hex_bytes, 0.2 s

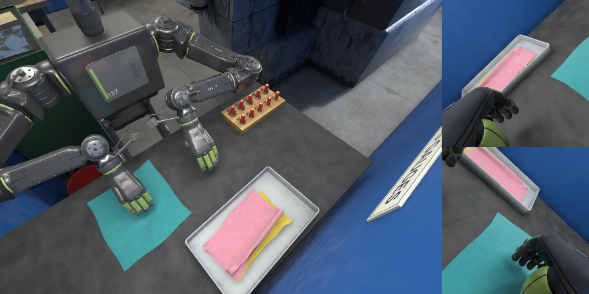R -267 667 254, -1 100 -2, 69 -1 -72, 60, tips 15 9 125, 21 85 125, 4 84 125, -12 85 122, -28 87 109. L -82 627 366, 3 100 -4, -54 5 84, 60, tips 15 -9 125, 21 -84 125, 4 -84 125, -12 -85 121, -28 -87 109. Base. Camera 705, -1 83 56, 100 1 0

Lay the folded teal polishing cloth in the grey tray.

6F18108068008067CF5F680080080080080080080080080080080080080080080093B8148307FF8007DA612800800800800800800800800800800800800800800800800800800
